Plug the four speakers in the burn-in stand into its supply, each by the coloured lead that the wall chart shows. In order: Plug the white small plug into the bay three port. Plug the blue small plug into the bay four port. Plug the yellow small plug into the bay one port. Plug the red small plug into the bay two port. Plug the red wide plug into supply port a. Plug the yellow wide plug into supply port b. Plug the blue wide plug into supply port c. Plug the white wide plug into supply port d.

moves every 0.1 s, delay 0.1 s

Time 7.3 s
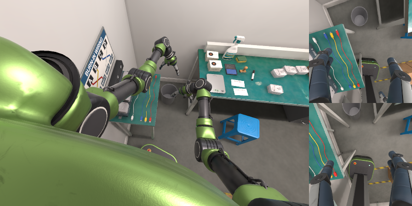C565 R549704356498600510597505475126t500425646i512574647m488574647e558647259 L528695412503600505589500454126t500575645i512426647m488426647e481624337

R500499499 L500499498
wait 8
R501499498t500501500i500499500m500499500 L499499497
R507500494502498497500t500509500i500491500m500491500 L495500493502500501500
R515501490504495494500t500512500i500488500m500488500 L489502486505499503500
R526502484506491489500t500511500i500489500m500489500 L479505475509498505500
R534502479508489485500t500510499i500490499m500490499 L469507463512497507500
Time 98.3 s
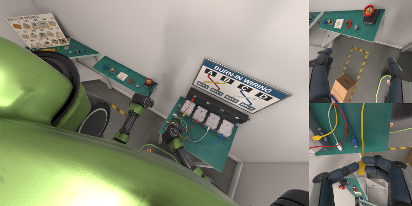C565 R528721314491592537433522429007t500489627i512512630m488515631e561655206 L479706354472577557585548478126t500575645i512426647m488426647e445652247

R522472508515517512500
R530477511515517512500
R535480513513518512500
R539480514510520512500
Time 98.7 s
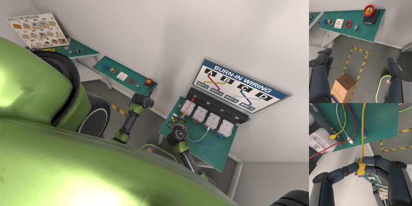C565 R538711319487582555416521450007t500489627i512512630m488515631e562653200 L479706354472577557585548478126t500575645i512426647m488426647e445652247

R541479516507521512500
R543480515502521512500
R545483514498521512500
R545489511493520511500
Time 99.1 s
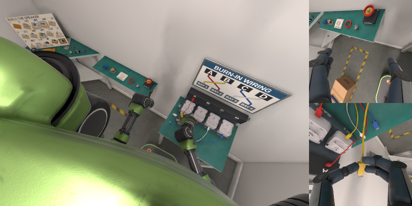C565 R551705323489579560406511469007t500489627i512512630m488515631e558654200 L479706354472577557585548478126t500575645i512426647m488426647e445652247

R544494508489519511500
R542498504486518510500
R540500503485517510500
R538501502483517510500
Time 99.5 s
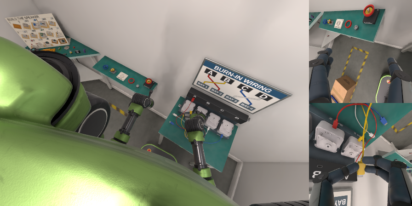C565 R567704325490586550401494491007t500489627i512512630m488515631e554655208 L479706354472577557585548478126t500575645i512426647m488426647e445652247

R536501503482516509500
R534501503481515509500
R532501503481515509500
R530502504481515510500
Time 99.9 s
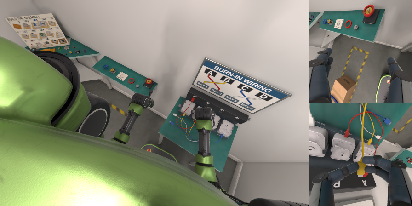C565 R578705326488594532402483511007t500489627i512512630m488515631e554656223 L479706354472577557585548478126t500575645i512426647m488426647e445652247

R527504507481514510500
R525506510481514510500
R523509512482513509500
R520510513484512508500
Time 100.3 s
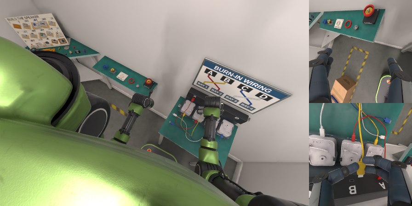C565 R585708328481597517407477529007t500489627i512512630m488515631e559654240 L479706354472577557585548478126t500575645i512426647m488426647e445652247

R515510513487509506500
R510509512491506504500
R506508510
R503507508
